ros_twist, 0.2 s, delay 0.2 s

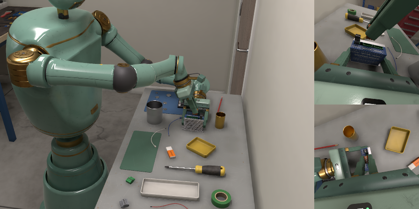R 559 107 99, 42 3 -91, 7 -100 0, 12. L 557 113 26, 8 -92 -38, -100 -8 0, 80. Base. Camera 761 -1002 801, -27 81 -52, 95 31 0

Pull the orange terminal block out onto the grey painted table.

right_twist: {linear: {x: -0.069, y: -0.146, z: -0.035}, angular: {x: 0.00, y: 0.00, z: 0.00}}
right_gripper: {position: 0.000}
left_twist: {linear: {x: 0.000, y: 0.000, z: 0.000}, angular: {x: 0.00, y: 0.00, z: 0.00}}
left_gripper: {position: 0.069}
cmd_vel: {linear: {x: 0.000, y: 0.000}, angular: {z: 0.00}}
